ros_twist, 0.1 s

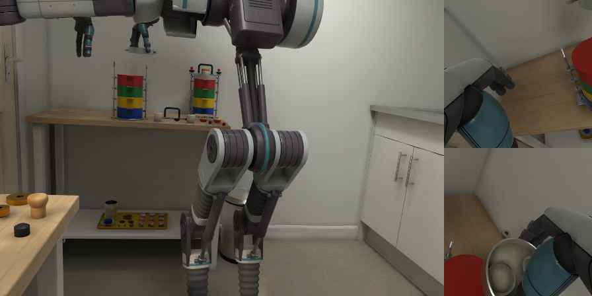R 730 259 1112, 1 0 -100, 91 41 1, 115, tips 21 -12 152, 30 123 155, 6 124 154. L 565 497 1064, 1 0 -100, -98 -19 -1, 119, tips 21 23 147, 30 -140 148, 6 -140 149. Base. Camera -1094 407 1023, 93 -30 -20, -29 -95 7

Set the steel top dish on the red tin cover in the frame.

right_twist: {linear: {x: -0.072, y: 0.098, z: -0.042}, angular: {x: 0.01, y: -0.06, z: 0.70}}
right_gripper: {position: 0.100}
right_thumb: {thumb_x: 0.000, thumb_y: 0.000, thumb_z: 0.000}
right_index: {index_x: 0.000, index_y: 0.000, index_z: 0.000}
right_middle: {middle_x: 0.000, middle_y: 0.000, middle_z: 0.000}
left_twist: {linear: {x: 0.000, y: 0.000, z: 0.000}, angular: {x: 0.00, y: 0.00, z: 0.00}}
left_gripper: {position: 0.119}
left_thumb: {thumb_x: 0.000, thumb_y: 0.000, thumb_z: 0.000}
left_index: {index_x: 0.000, index_y: 0.000, index_z: 0.000}
left_middle: {middle_x: 0.000, middle_y: 0.000, middle_z: 0.000}
cmd_vel: {linear: {x: 0.000, y: 0.000}, angular: {z: 0.00}}
